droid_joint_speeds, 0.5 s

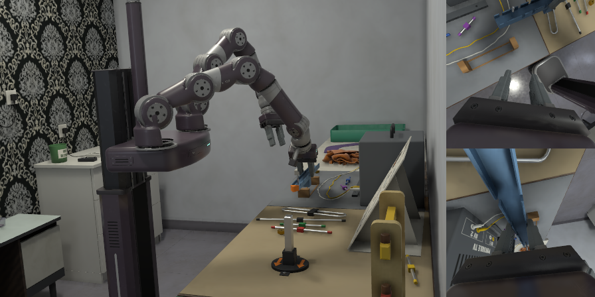R joints -34 66 -4 82 -117 -29 75, 480 206 131, 5 54 -84, -99 10 1, 28. L joints 54 34 6 111 37 42 54, 341 423 210, 25 -34 -91, -67 -73 9, 40. Torso joints 747. Base. Camera 685 -1685 535, -26 95 -16, 97 25 -6

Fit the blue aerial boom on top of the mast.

[0.40, -0.38, 0.18, 0.45, 0.19, -0.10, -0.62, 0.99, 0.00, 0.01, 0.00, -0.01, 0.00, 0.00, 0.00, 0.58, 0.000, 0.000, 0.000, 0.000]
